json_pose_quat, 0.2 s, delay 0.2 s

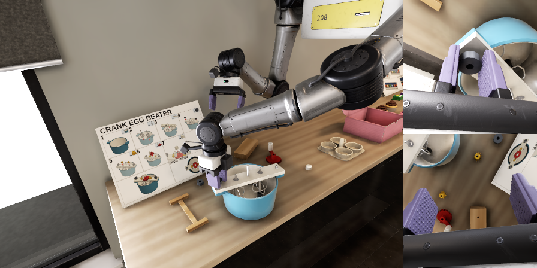R 414 -177 282, 41 29 -87, 58 -82 0, 94. L 568 -16 130, 0 0 -100, -92 -40 0, 27. Base. Camera 837 458 555, -40 -81 -44, -87 49 -11
{"right": {"position": [0.414, -0.177, 0.282], "rotation": [0.080, -0.921, -0.291, -0.246], "gripper": 0.094}, "left": {"position": [0.568, -0.016, 0.130], "rotation": [0.002, 0.838, -0.546, -0.001], "gripper": 0.027}, "base": [0.000, 0.000, 0.000]}

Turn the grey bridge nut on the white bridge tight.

{"left": {"position": [0.568, -0.017, 0.130], "rotation": [0.001, 0.483, -0.876, 0.001], "gripper": 0.000}}
